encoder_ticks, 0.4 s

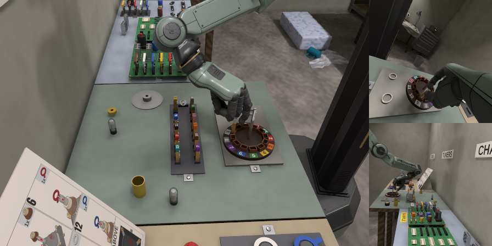R joints -35 36 40 39 -105 -125, 405 375 75, -18 7 -98, -92 35 19, 0, tips 26 57 145, 27 89 150, 7 43 87, -13 42 77. Torso joints 769. Camera 454 967 572, 9 -74 -66, -99 -12 1
1655,2455,2505,2495,859,630,0,26,57,145,27,89,150,7,43,87,-13,42,77,769

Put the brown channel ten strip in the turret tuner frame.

1703,2338,2741,2582,919,874,0,26,58,145,27,89,150,7,43,87,-13,41,77,769
